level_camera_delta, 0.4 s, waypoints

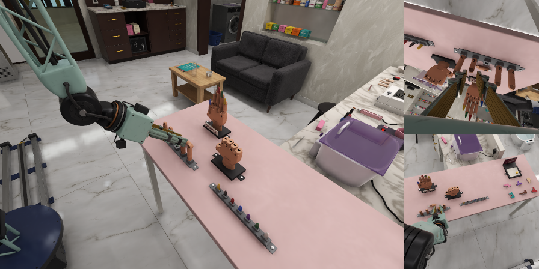R -76 477 526, 65 66 38, -62 17 76, 32. Camera 1395, 2 65 76, 100 -3 0

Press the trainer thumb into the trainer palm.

R501496506453464511500
